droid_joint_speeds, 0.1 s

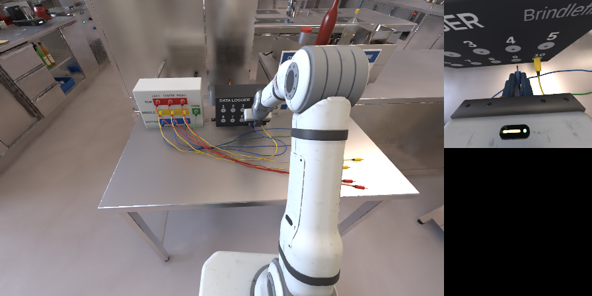R joints -3 29 103 6 18 -9, 702 44 48, 51 6 -86, 11 -99 -1, 12. Torso joints 438. Base. Head 3 46. Camera 5 154 591, 70 4 -72, 5 -100 0

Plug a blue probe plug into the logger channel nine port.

[0.00, 0.02, -0.02, 0.00, 0.00, 0.00, 1.00, 0.000, 0.000, 0.000, 0.00, 0.00, 0.00]
